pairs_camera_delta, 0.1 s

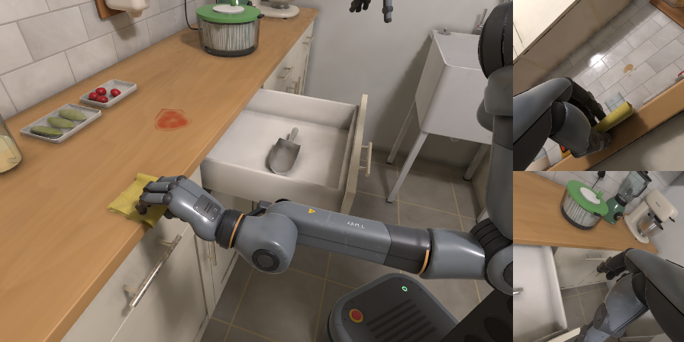R 302 -418 791, -3 77 64, -44 -59 68, 96, tips 17 -13 122, 29 106 124, 6 107 125, -18 107 121. L -178 58 544, -84 17 52, 44 78 45, 14, tips 17 -31 124, 25 -64 125, 6 -59 124, -14 -58 121. Camera 570, 3 -77 -64

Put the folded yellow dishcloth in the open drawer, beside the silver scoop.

R: position x=+0 y=+0 z=+0 | L: position x=+2 y=-1 z=-1 grip=-8 thumb thumb_x=+0 thumb_y=-5 thumb_z=+0 index index_x=+0 index_y=+5 index_z=+0 middle middle_x=+0 middle_y=+4 middle_z=+0 ring ring_x=+0 ring_y=+5 ring_z=+0
